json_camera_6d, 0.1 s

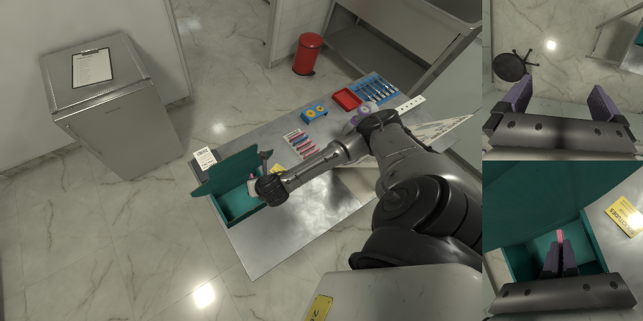R 50 81 799, -25 -3 97, 95 -21 24, 7. L -396 470 163, -11 24 96, 81 -54 22, 94. Base. Head -54 62. Camera 874, 0 -48 -88
{"right": {"position": [0.050, 0.081, 0.799], "rotation": [-0.194, -0.977, -0.083, 0.948, -0.209, 0.240], "gripper": 0.007}, "left": {"position": [-0.396, 0.470, 0.163], "rotation": [-0.576, -0.806, 0.136, 0.811, -0.541, 0.225], "gripper": 0.094}, "base": [0.000, 0.000, 0.000], "head": [-0.940, 1.074]}

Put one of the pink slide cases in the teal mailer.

{"right": {"position": [0.001, 0.106, 0.789], "rotation": [-0.274, -0.957, -0.096, 0.911, -0.291, 0.294], "gripper": 0.000}, "left": {"position": [-0.396, 0.470, 0.163], "rotation": [-0.576, -0.807, 0.135, 0.811, -0.541, 0.224], "gripper": 0.094}, "base": [0.000, 0.000, 0.000], "head": [-0.938, 1.074]}
